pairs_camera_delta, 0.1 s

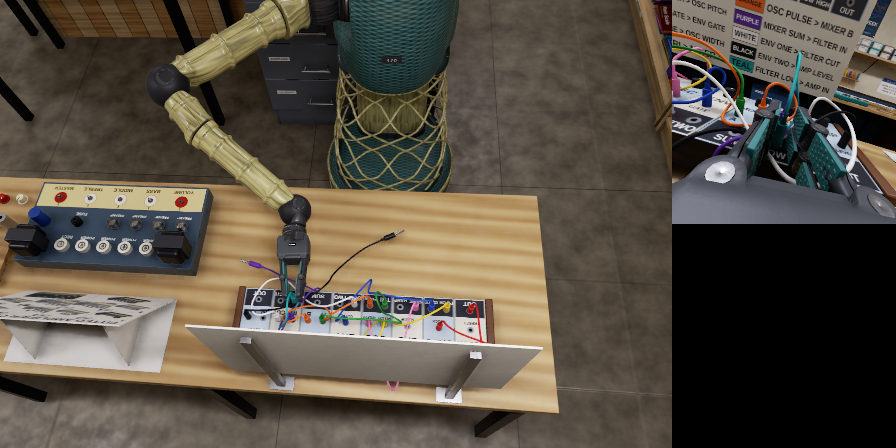R -107 169 1319, 1 89 -46, -100 4 7, 20. Base. Camera 2160, -7 -46 -88

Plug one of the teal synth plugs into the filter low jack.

position x=+1 y=-6 z=+0 rotation rx=+0.8 ry=-0.2 rz=-0.2 grip=+3 | base forward=+0 left=+0 turn_left=+0.0
